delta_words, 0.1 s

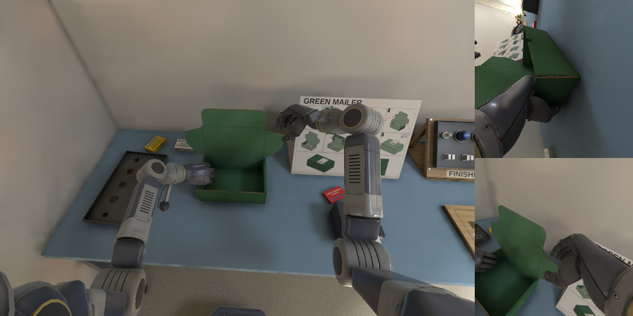R 140 452 503, -45 88 14, -22 -26 94, 34, tips 15 22 124, 21 71 126, 4 71 125, -12 71 122, -27 74 109. L -133 682 491, 2 79 61, -100 0 4, 3, tips 16 -42 123, 22 -60 124, 4 -60 125, -13 -61 121, -27 -61 109. Base. Camera 1503, 0 76 66, 100 0 0

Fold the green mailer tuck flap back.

R left 10 up 24 away 26 tipaway 3 cw 5 tipleft 7 close 1t500500500i500500500m500500500r500500500l500500500 L down 7 near 1 tipaway 0 close 3t506465479i498518492m501514493r500504498l499501500
